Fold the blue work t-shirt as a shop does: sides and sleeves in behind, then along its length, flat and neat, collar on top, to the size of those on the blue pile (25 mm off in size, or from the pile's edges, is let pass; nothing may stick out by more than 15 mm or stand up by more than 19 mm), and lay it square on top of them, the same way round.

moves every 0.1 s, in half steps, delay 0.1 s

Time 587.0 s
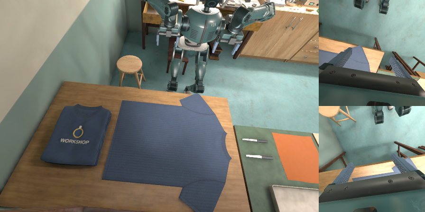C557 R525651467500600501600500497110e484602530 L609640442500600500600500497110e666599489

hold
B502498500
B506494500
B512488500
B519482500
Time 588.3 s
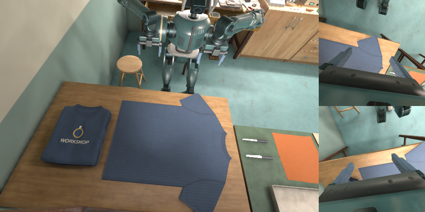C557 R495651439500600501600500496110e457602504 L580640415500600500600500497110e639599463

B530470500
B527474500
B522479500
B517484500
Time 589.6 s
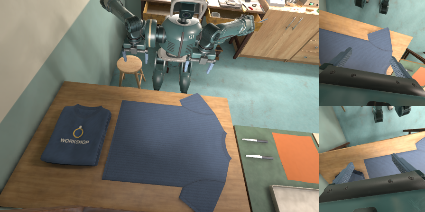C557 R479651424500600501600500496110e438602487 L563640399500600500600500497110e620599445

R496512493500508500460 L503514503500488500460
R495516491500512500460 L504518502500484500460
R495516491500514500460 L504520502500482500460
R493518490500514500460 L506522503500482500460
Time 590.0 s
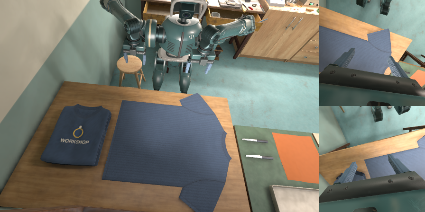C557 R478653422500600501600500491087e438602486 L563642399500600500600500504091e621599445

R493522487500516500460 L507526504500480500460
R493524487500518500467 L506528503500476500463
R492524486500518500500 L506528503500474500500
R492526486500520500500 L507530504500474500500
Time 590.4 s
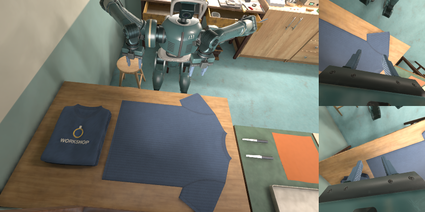C557 R476658420501600501598500479051e438602485 L565648400500600500598500520055e623599446

R491528484500522500500 L507532504500472500500e507496507
R491528484499522501500 L507534504500470500500
R488528484499522501500 L505534506500470500500
R489530483500524500500 L507536507500470500500
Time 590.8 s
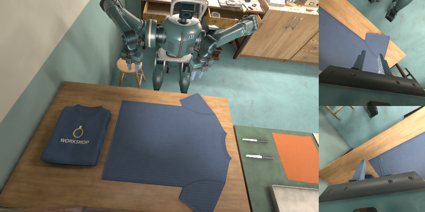C557 R474664417500600501593500463036e439603482 L566655401500600500591500540036e625599447

R489532483500526500500 L508538506500468500500
R489532483499526499500e493514484 L507538504500466500500
R488532481499526499500e488522481 L507538504500466500500
R488534481500526500500e494516481 L508538506500466500500
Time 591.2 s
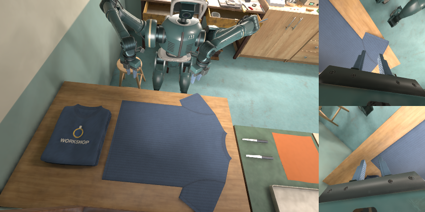C557 R472671413500600501584500446036e439604479 L568663402500600500579500561036e627599447

R489534480500526500500 L511540506500464500500
R489534480500526500500 L510542505500464500500e512512492
R488534481499526501500 L508542506500464500500e512516489
R488536481499528501500e496516481 L508542506500464500500e512516489
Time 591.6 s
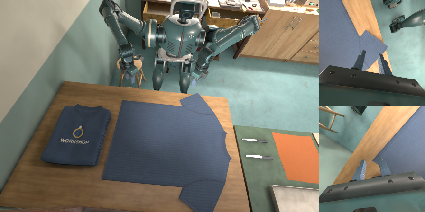C557 R469678409501600501572500431036e438607475 L570672403500600500560500580036e628600447

R488534481500528500500e491524478 L508540506500466500500e513518488
R489534480500526500500e495520480 L508540506500466500500e516522485
R489534480499526499500e502512482 L508540506500464500500e515522486
R489534480499526499500 L507540507500464500500e509516489
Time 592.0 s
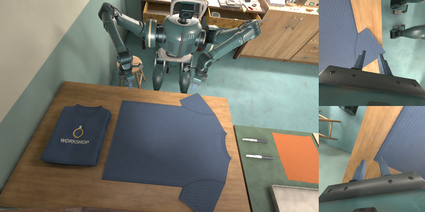C557 R467686405500600501556501417036e437610471 L571681405500600500537500593036e631604444

R488534481500526500500 L508540506500466500500e507516490
R489532483500526500500 L507538504500468500500e513522488
R489530483499524501500e498518483 L508538506500468500500e515526486
R489530483500524500500e492526483 L507536504500468500500e513524488
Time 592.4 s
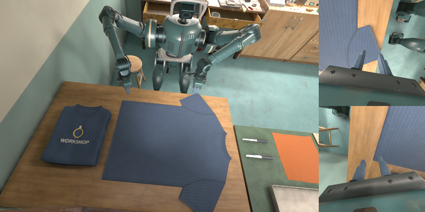C557 R464693400501600500539500408036e439612466 L573690406500600500511500599036e633608441

R489532483500524500500e496522481 L507536504500468500500e509520489
R491530484500522500500 L507534504500470500500e509520489
R491526484499520501500 L507532504500472500500e512524489
R492526486499520501500 L505532506500474500500e506518492
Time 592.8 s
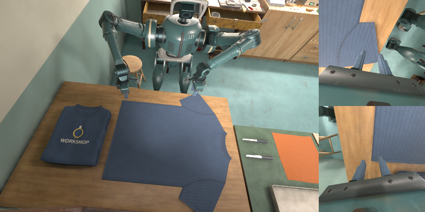C557 R462700397500600500522500402036e438617462 L575698407500600500487500599036e635613439

R492526486500520500500 L504530504500474500500e500510494
R491522487500518500500 L506526503500476500500e504516493
R492522488500516500500 L506526503500478500500e510524490
R493520490499516499500 L506524503500480500500e509520492
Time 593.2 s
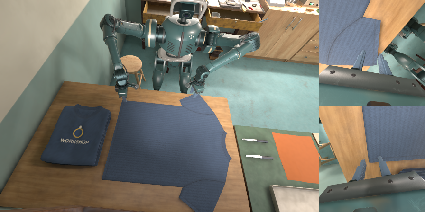C557 R460705394500600500509500400036e440619459 L576704408500600500470500595036e637617437

R495518491499514499500 L504520504500482500500e503510494
R495514491500512500500 L504518504499484499500e504510496
R496512493500510500500 L504516502500486500500e504512496
R499508496 Le504508499
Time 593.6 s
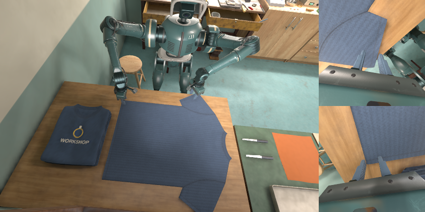C557 R459709392500600500496500400036e441620456 L577709409500600500455500589036e638620435

L500502500500498500500
hold
hold
hold
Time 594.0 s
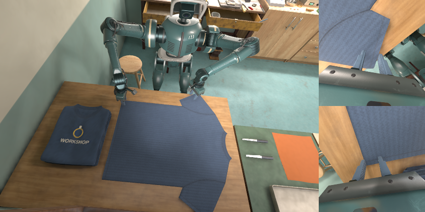C557 R458710391500600500494500400036e441621456 L577710409500600500452500588036e638621435

R500504500 L500504500
R500508500 L500510500
R500512500 L500512500
R500512500 L500512500
R500512500 L500512500
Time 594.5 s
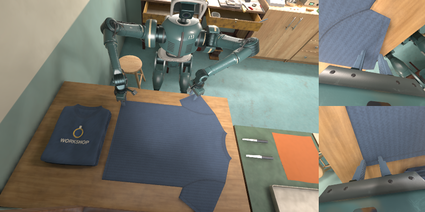C557 R458712391500600500494500400036e441622455 L577712409500600500452500588036e638622434

R499512499 L500512500
R499512499 L500512500
R500510500 L500510500
R500498500 L500500500
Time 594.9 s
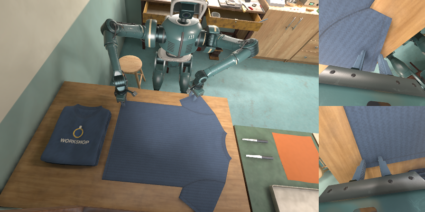C557 R458714391500600500494500400036e441623454 L577714409500600500452500588036e637623434

hold
hold
hold
hold
hold
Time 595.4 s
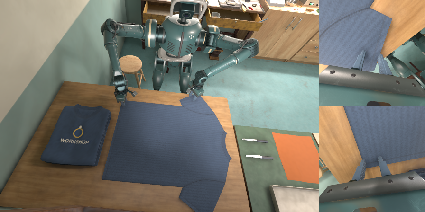C557 R458714391500600500494500400036e441623455 L577714409500600500452500588036e637623434

R501500501
R501504501 L500502500
R500506500 L500504500
R500508500 L500506500
R500508500
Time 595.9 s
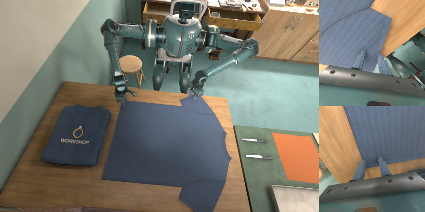C557 R458715391500600500494500400036e441623454 L577714409500600500452500588036e637623434

hold
R500508500
L500506500
hold
hold
R500508500500500500493 L500506500500500500492
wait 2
R499508501
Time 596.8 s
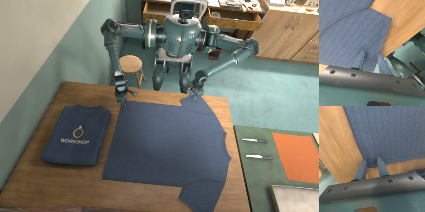C557 R459715391500600499494499400029e441623454 L577714409500600500452500588036e637623434

hold
hold
hold
R499508501503500500503
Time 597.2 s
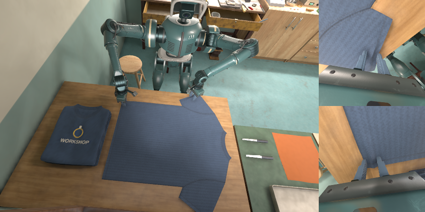C557 R458715391500600499494499400029e441623454 L577714409500600500452500588029e637623434

R499508501503500500495 L501504499500500500496
R499508501500500500490 L501506499
R500508503500500500490
R500508503503502500504
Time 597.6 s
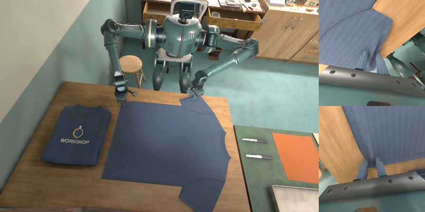C557 R458715391500600499494499400023e441623454 L577714409500600500452500588025e638623434

hold
hold
R499508501500500500492 L500506500500500500494
hold
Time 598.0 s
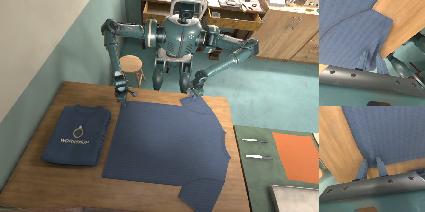C557 R458715391500600500493500400026e441623454 L577714409500600500452500588025e638623434

R499508501501500499490
R500508500501500499503
hold
hold
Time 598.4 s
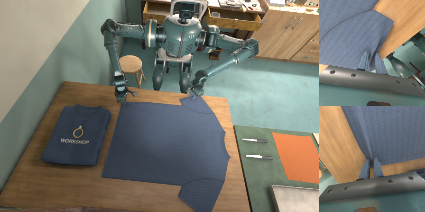C557 R458715391500600499493499400012e441623454 L577714409500600500452500588019e638623434

R499508501501500501492 L501506499501500499495
hold
hold
hold
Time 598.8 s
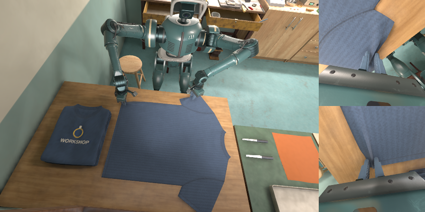C557 R458715391500600499494499400013e441623454 L577714409500600500452500588015e638623434

R500508503501500499496 L500506500500500500494
hold
hold
hold
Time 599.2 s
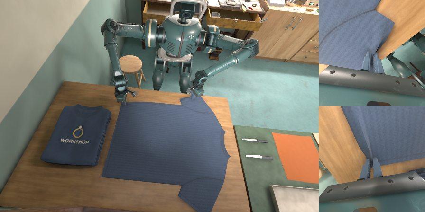C557 R458715391500600499494499400010e441623454 L577714409500600500452500588009e638623434

R499508501501500501495
R499508501501500501495
hold
R500508503501500499500
hold
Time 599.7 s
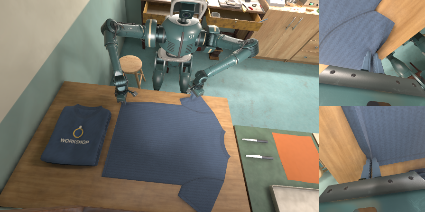C557 R458715391499600499494499400005e441622454 L577714409500600500452500588009e638623434

R499510501501500499490
hold
R500508503 L500506500500500500495
hold
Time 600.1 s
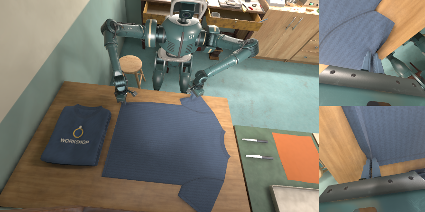C557 R458715391500600499494499400004e441623454 L577714409500600500452500588009e638623434

hold
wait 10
R500504503503500500500 L501500501
R498498504 L501496501501500499500
R500492508 L501490507
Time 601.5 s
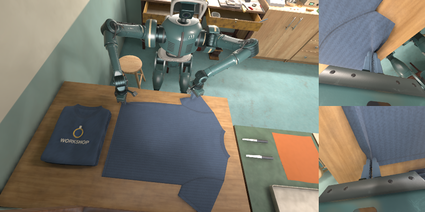C557 R458714391500600500494500400004e441623454 L577714409500600500452500588004e638623434

R501488516501500501500 L501486513
R502488520 L502488520500502500500
R502494523 L502492520
R502498523 L502496520
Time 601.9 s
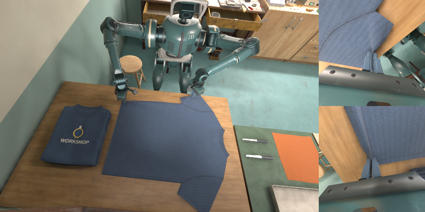C557 R459713393500600501494501400004e440621457 L577712411500600500452500588004e639622435

R501500524 L502498523
R499500525 L503498524500502500500
R501500527 L503496524
R502498528 L503494527
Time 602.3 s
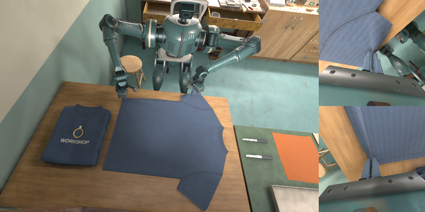C557 R459712399500600501494501400004e438619460 L578711416500600500453500588004e640620437

R502498528 L503492530
R503498530 L502492528500502500500
R502498531 L503492527
R500496533 L505490528501502499500
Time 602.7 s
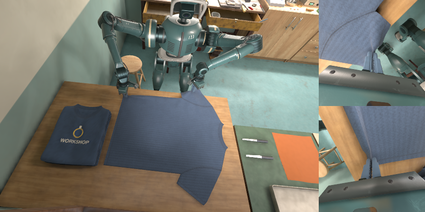C557 R459712406500600501494501400004e436617465 L579709422500600500454500589004e642619439

R500496533 L503490530e505484511
R502498531 L503488530500502500500
R502498531 L503488530
R502496531 L503488530
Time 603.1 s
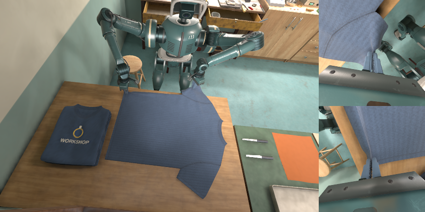C557 R460711413500600501494501400004e433616470 L579707429500600500455500589004e644616441

R502496531 L503486530500502500500
R502496531 L505484528
R500496530 L503484527501502499500
R500494530 L503486527
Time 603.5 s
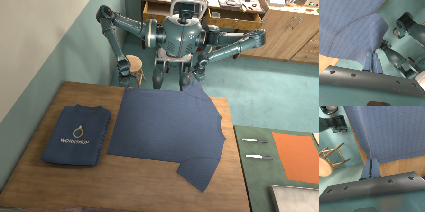C557 R460710419500600501494501400004e431615476 L580704434500600500456500590004e646614444

R501496527 L502486526
R502496526 L502484526
R502496526 L503484524500502500500
R501496524 L504484521
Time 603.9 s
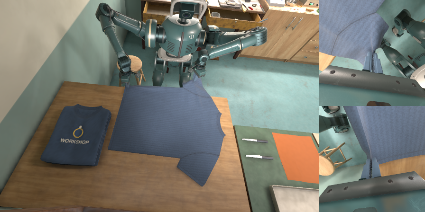C557 R461709426500600501494501400004e429615481 L581700441501600500457500590004e647612447

R502496523 L502486520
R502496520 L501488518e504486513
R499496517 L501488516
R498496516 L501488516500502500500
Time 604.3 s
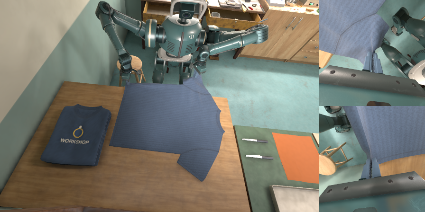C557 R461708430500600501494501400004e428615486 L581697445501600500458500591004e648610449

R501498513 L502490511
R501500507
R500500503 L500498503
hold
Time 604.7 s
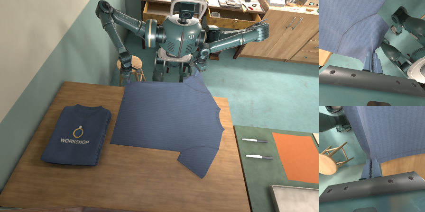C557 R461708433500600501494501400004e427615488 L582695447500600500458500591004e649609451

hold
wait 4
R499496499497502500500 L502494496500502497500
R500494497 L500486492500504497500
R502492496 L499480487500506494500
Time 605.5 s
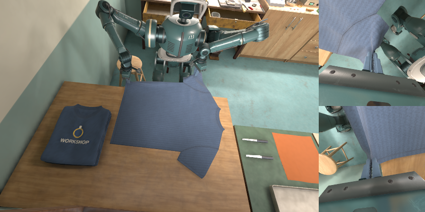C557 R461707433500600500493500400004e427615489 L582695447501600500459500591004e649609451

R500490494 L498478486500508494500
R499490493 L498476483499508493500
R499488493 L499474482500508492500
R499488493 L499474479500508492500
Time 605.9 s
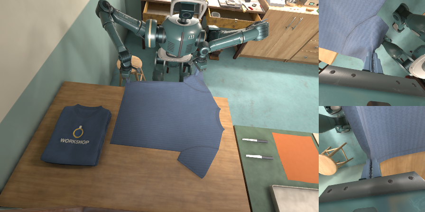C557 R461705432500600500493500400004e428615489 L581690444505600500464502593004e647607451

R500488492 L498474477500510492500
R499488490 L498474474500510492500
R498488489 L498472472500510492500
R499488487 L497472467502510490500
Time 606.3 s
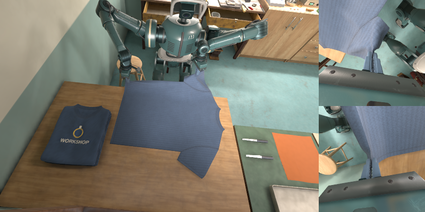C557 R461702430500600500493500400004e428614489 L581684439512599500470504595004e644606450

R500488486 L497474465500512489500e476488495
R499490484 L498478463502512490500e476490495
R499490484 L497478462500512492500
R501488483 L499478458500512492500
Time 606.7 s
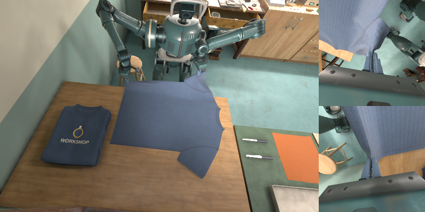C557 R461700427500600500493500400004e429613487 L580678432519598499479505598004e640604449

R499490484 L497480456502512490500
R499492482 L497484453503514492500
R498492480 L496486452503514492500
R498494480 L497490450503514494500
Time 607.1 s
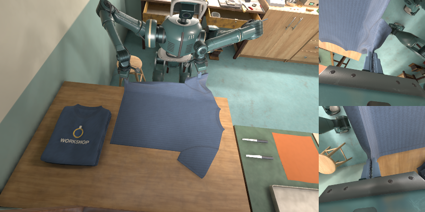C557 R460698423500600500493500400004e430612485 L580674422525597499489504599004e635604446

R498494480 L496492449503514494500
R499496479 L497496448503514494500
R499498479 L496500449502514496500e476506484
R499500479 L496502449503514497500e478508482
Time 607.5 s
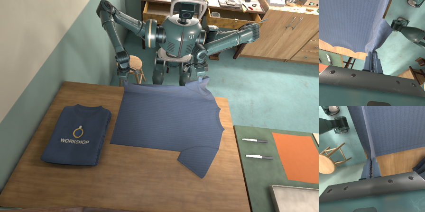C557 R460697419500600500493500400004e432612482 L579672412529596499498502600004e630607442

R499500479 L496504449504514499500e479514481
R499502479 L496510449504514502500
R498504480 L497514450504514502500
R499506482 L497514450504512502500
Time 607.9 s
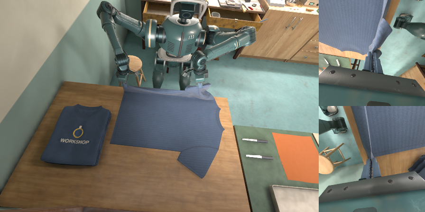C557 R460697414500600500493500400004e433611478 L578673400531595499509499600004e625609437

R499506482 L497518453503512503500
R499508482 L496522455503514503500
R499508482 L496524457503514506500
R498508483 L497526459504514507500
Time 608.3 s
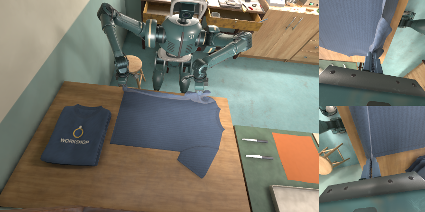C557 R459698410500600500493500400004e435612474 L578677389529596499519496598004e622615433

R499510484 L497528462504514507500
R500512486 L497530465504514507500
R499512487 L498532466503512509500
R499510487 L500534470503512509500
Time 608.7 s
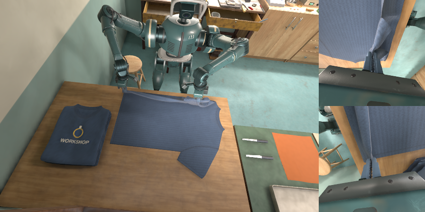C557 R459701406500600500493500400004e436613470 L577683381524597499529494595004e620621429

R500512489 L498534474503512509500
R499512490 L498534477501512510500
R499512490 L498532477501512510500
R499512493 L501532480501512510500
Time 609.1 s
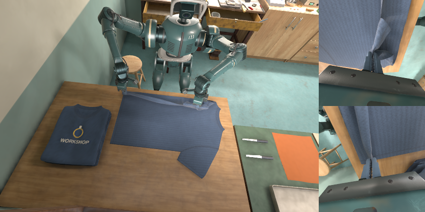C557 R459703404500600500493500400004e437614467 L577691375517599499538494592004e621627427

R499512493 L499532484501510510500
R499510493 L499532487503510509500e503518494
R500510494 L498530489503510509500e502516496
R500510497 L499528490501508510500
